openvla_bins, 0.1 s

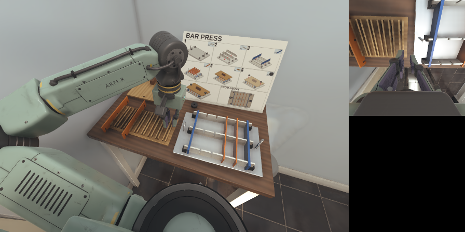R -13 18 504, 1 65 76, 95 22 -20, 15. Base. Head 14 50. Camera 1344, 0 -65 -76

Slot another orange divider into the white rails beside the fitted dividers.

110 124 132 128 129 129 32 128 128 128 128 128
